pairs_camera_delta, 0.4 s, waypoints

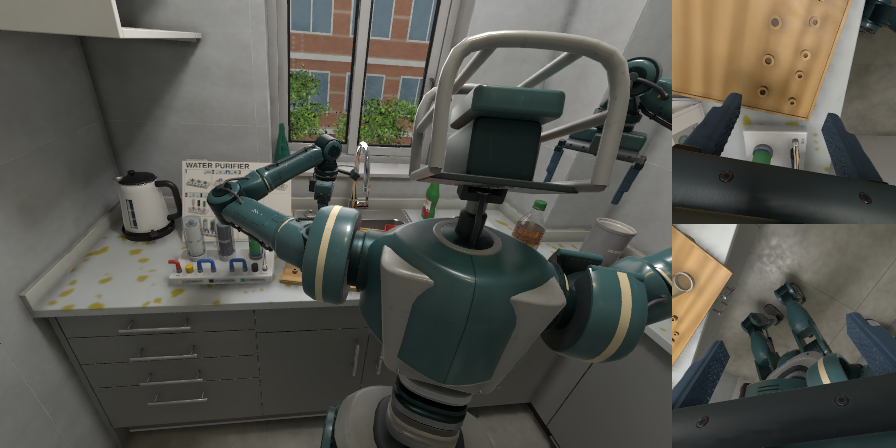R 505 -75 653, -7 86 50, 74 38 -56, 110. L -40 -30 971, -9 86 51, -10 50 -86, 76. Base. Camera 686, 7 -86 -50

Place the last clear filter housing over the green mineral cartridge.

R: position x=+0 y=+0 z=+0 | L: position x=+133 y=+16 z=+5 rotation rx=+2.3 ry=-21.8 rz=-13.0
